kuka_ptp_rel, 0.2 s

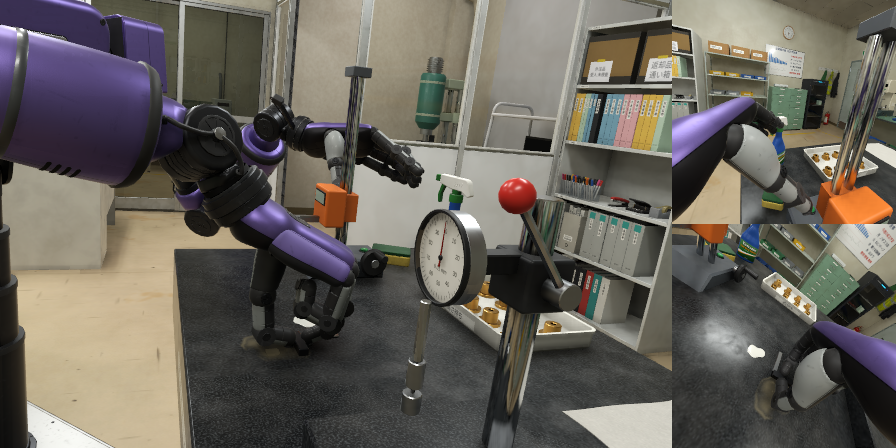R joints 96 24 -102 90 69 -43 35, 850 -6 3, 2 3 -100, 75 66 4, 0, tips 29 60 196, 32 94 198, 11 79 110, -18 75 98, -39 73 89. L joints 11 32 8 136 14 -70 70, 762 478 189, 70 -35 -62, -65 -66 -37, 168, tips 26 18 216, 37 -182 218, 7 -183 219, -22 -184 213, -49 -181 180. Torso joints 409. Camera 1171 -623 360, -41 88 -23, 89 44 10

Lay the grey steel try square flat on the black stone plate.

R: GRIP(2.2)
R: SET_thumb({thumb_x -1.1, thumb_y -9.2, thumb_z 2.0})
R: SET_index({index_x -1.0, index_y 9.2, index_z 3.1})
R: SET_little({little_x -1.2, little_y 0.8, little_z 1.1})
